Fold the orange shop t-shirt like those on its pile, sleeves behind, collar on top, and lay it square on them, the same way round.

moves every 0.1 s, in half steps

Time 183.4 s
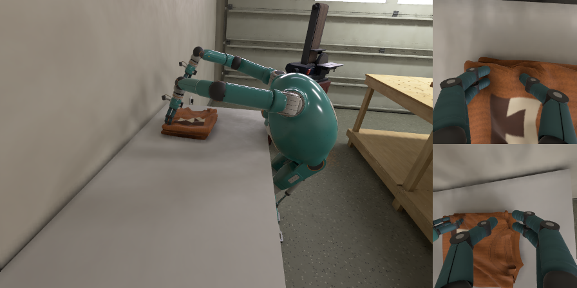C529 R452603625454588488513520597024t500479646i512520647m488520646e541571669 L442636564467594505514500599050t500534646i512467647m488466646e511574505

L498488500
L500484500
L500476500
L500468500
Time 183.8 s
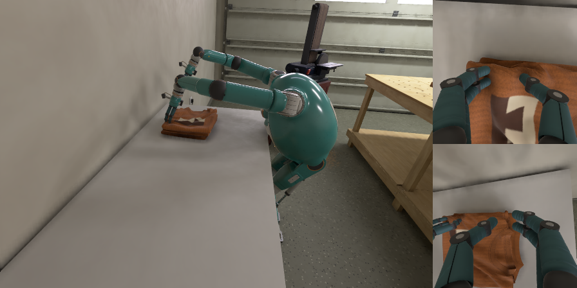C529 R452603625454588488513520597024t500479646i512520647m488520646e541571669 L442633564467594505514500599050t500534646i512467647m488468647e511573505

L500462498m500500499
L503458493
Re498500500 L505450491m500499500e507468493
L506446487m500499500
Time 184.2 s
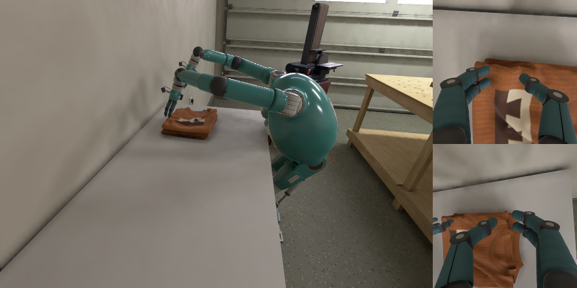C529 R452603625454588488513520597024t500479646i512520647m488520646e541571669 L443625563467594505514500599050t500534646i512467647m488468646e512567504

L508452483
L508462483
L504476489
hold
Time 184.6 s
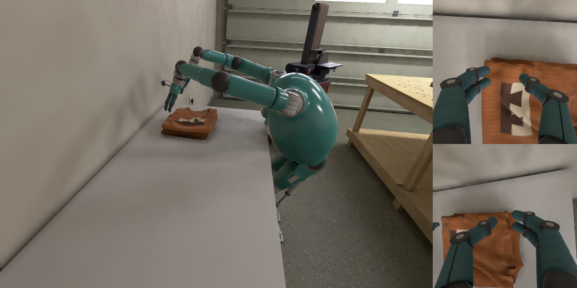C529 R452603625454588488513520597024t500479646i512520647m488520646e541571669 L444615559467594505514500599050t500534646i512467647m488467647e514563501

hold
hold
hold
R501520478507500493500
R500538458512500486500
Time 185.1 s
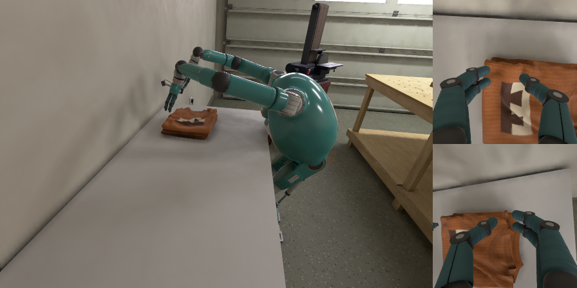C529 R452605624456589490514518597024t500479646i512520647m488520646e540571667 L444615560467594505514500599050t500534646i512467647m488467647e513563501

R499546450514500484500
R499542454514500486500
R500540460512498488500
R501538464510498488500
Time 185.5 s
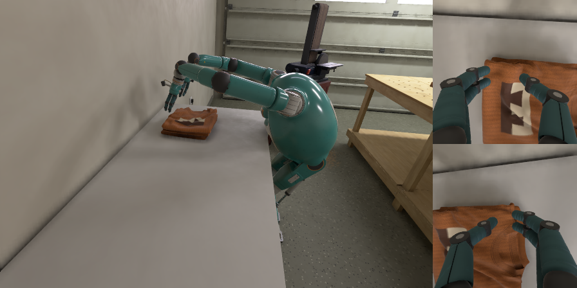C529 R452614614466594499514506599024t500479646i512520647m488520646e534572656 L444615559467594505514500599050t500534646i512467647m488467647e513563501

R499540468509500491500
R500538474507500493500
R501536482503500495500
R500534486501500496500
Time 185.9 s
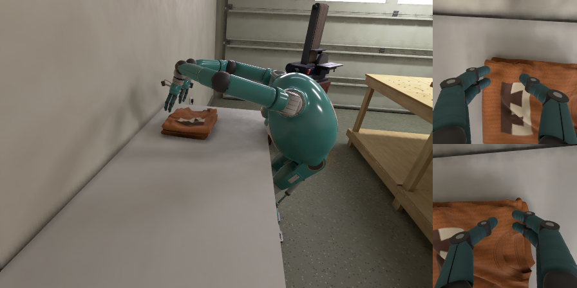C529 R453623608472596504514501599024t500479646i512520647m488520646e530575648 L444615559467594505514500599050t500534646i512467647m488467647e513563501

R501534490502500498500
R501532494
R501532496
R500530498
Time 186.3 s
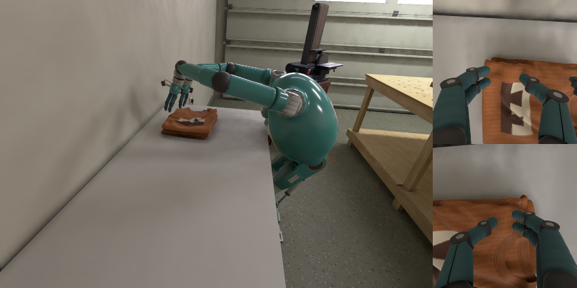C529 R453629607473596504514500599024t500479646i512520647m488520646e530579647 L444615559467594505514500599050t500534646i512467647m488467647e513563501

R500526498
R500522498
R500520498
R500516500
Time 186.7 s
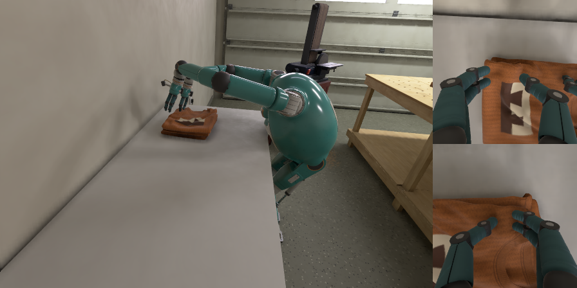C529 R453635606473596504515500599024t500479646i512520647m488520646e529581647 L444615559467594505514500599050t500534646i512467647m488467647e513563501

R500512502
R500508502
R500504502
R501502504
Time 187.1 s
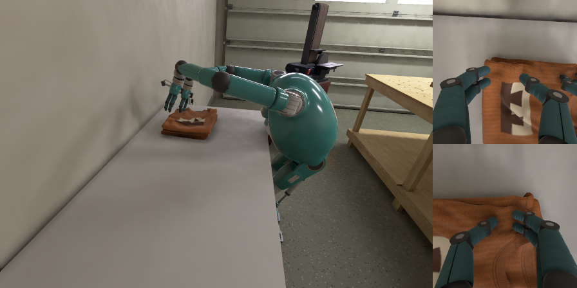C529 R453637606473596504515500599024t500479646i512520647m488520646e530582648 L444615559467594505514500599050t500534646i512467647m488467647e514563501

R499502504
R499500506
R499500508
R499500508
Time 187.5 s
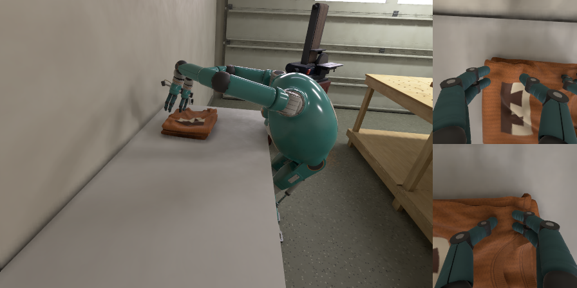C529 R453637608473596504514500599024t500479646i512520647m488520646e530582649 L444615559467594505514500599050t500534646i512467647m488467647e513563501

R497502508t500501499
R497502510
R498500512
R498500512
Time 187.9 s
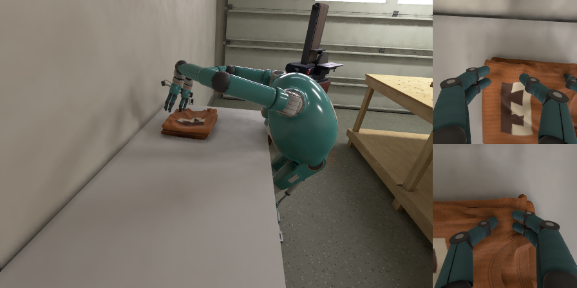C529 R452637610473596504514500599024t500479645i512520647m488520646e530582650 L444615559467594505514500599050t500534646i512467647m488467647e513563501

hold
R498500502
hold
R500500500
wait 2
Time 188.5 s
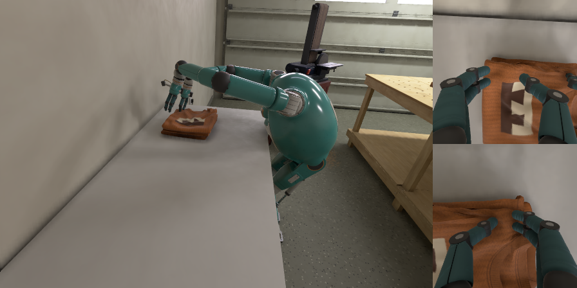C529 R452637611473596504514500599024t500479645i512520647m488520646e530583650 L444615559467594505514500599050t500534646i512467647m488467647e513563501

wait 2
R500496500t500493501i500506500m500506501 Lt500506500i500494500m500494500
R500492500t500482500i500515500m500515500 Lt500514500i500486500m500486500
R500486500t500473500i500523500m500522501 Lt500522500i500478500m500478500
R500480500t500473500i500527500m500527500 Lt500523500i500475500m500475500
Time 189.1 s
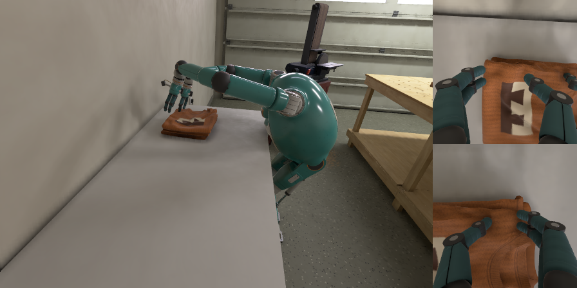C529 R452636611473596504514500599050t500464646i512532647m488532647e530582650 L444615559467594505514500599073t500546646i512456647m488456647e513563501

R500472500t500475500i500528500m500528500
R500466500t500480499i500523499m500523499 L500498498t500511499
R506456499499500504500t500487499 L504488487502500500500
R510448499497500507500i500507499e511470521 L511478476504500501500t500503500
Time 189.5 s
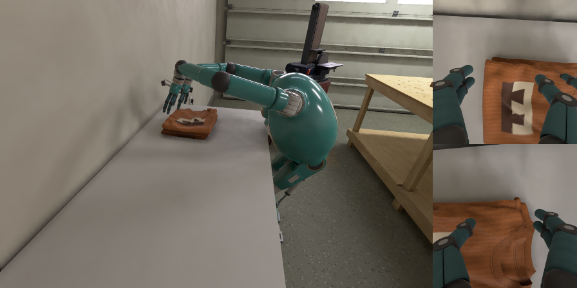C529 R452628611472596504514500599105t500438645i512560647m488560647e531578651 L444614558467594505514499599108t500563645i512438647m488438647e514562500

R512440498497500508500t500497500e513466522 L515470465507500503500m500499500
R514440498497500507500t500499500e513470518 L518464457507500505500
R512438498497500507500 L519456451509500505500
R510444499497500508500t500501500 L521460448508498503500
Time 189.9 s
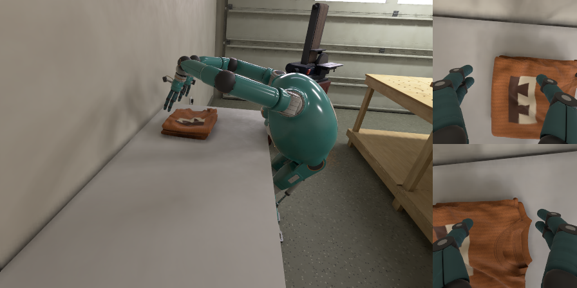C529 R455615610466594502514504599110t500435645i512563646m488562646e534571655 L448606550464593510514495599110t500564646i512438647m488437647e518559487

R512446498497500508500 L522460446508498503500
R512442498495500507500 L523456448509500505500
R512440498495500507500 L521458450509500505500
R512442500497500508500 L518462457507500503500
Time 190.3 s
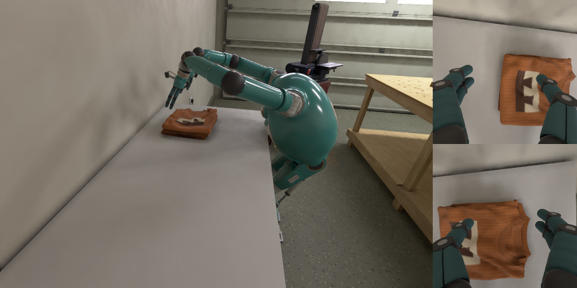C529 R457602610460592499514507599109t500436645i512563646m488562646e536566658 L453597538461590516513488598110t500564646i512438647m488437647e524557473

R512442498497500508500 L515468463507500503500
R510446501497502507500 L512476470
R506468499 L508486483502500500500
R502490500
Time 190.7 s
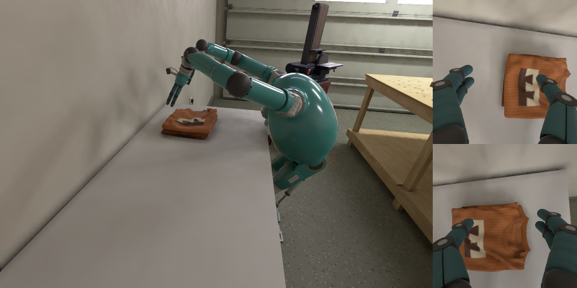C529 R459592610456590497514510598109t500436645i512563646m488562646e538562659 L456591532459589519514486598110t500564646i512438647m488437647e528556467

L498502500500500500500
L498502500
R504500501 L502500498
R520498511 L515500490
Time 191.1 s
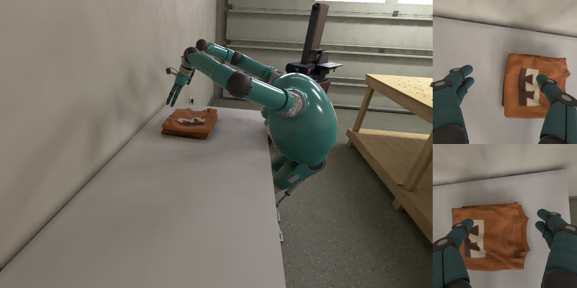C529 R460592610456590498514510598109t500436645i512563646m488562646e538562660 L456591532459589519514485598110t500564646i512438647m488437647e529556467

R540498524 L530498482498500500500e523492474
R558496538502498500500 L542496472496500501500
R569496544 L550494466496500501500
R576496550502500500500 L555496462496500501500
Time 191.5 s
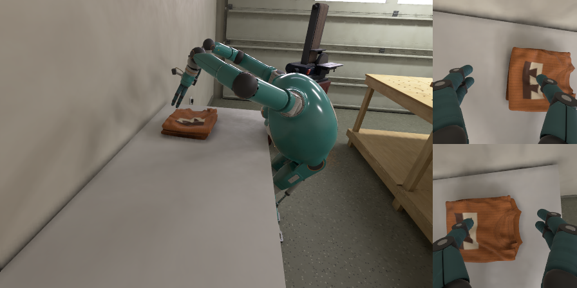C529 R469591616456590498514509599109t500436645i512563646m488562646e546561671 L463591527459589517514487598110t500564646i512438647m488437647e534555459

R580496551502500500500 L559496459494500501500
R584496552504500497500e568490561 L561494459494500501500
R584496552 L561494459496500501500
R580494549502500498500 L557496461496500499500
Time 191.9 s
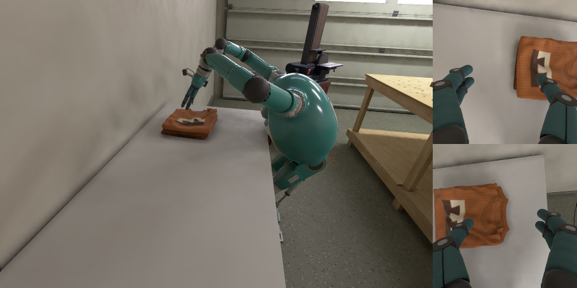C529 R487590628456590500514507599109t500436645i512563646m488562646e560560685 L476590518457589514514491599110t500564646i512438647m488437647e544556450

R571496544502500500500 L552496466496500499500
R558498540 L542498472496500499500
R547498532502500498500 L535498477496502499500
R527498516 L520500485
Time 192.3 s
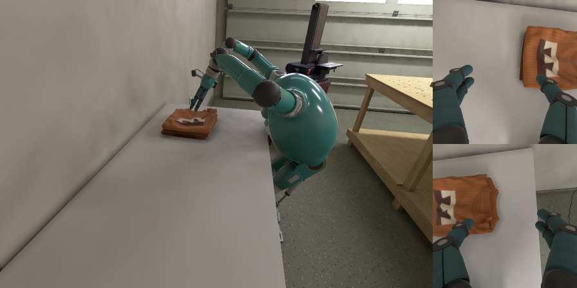C529 R503589638455590501514506599109t500436645i512563646m488562646e573560693 L487589510457590511514495599110t500564646i512438647m488437647e552557444

L505500495500500500500
R500500500
hold
hold
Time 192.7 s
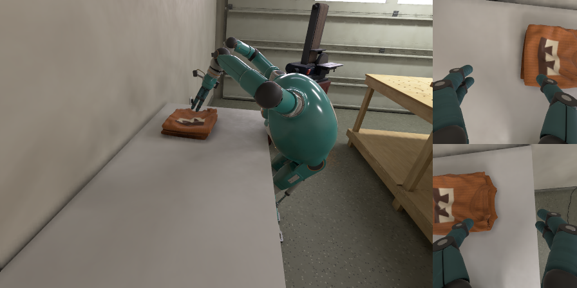C529 R504589639456590501514505599109t500436645i512563646m488562646e574560693 L488589510457590511514495599110t500564646i512438647m488437647e552557443

hold
hold
hold
hold
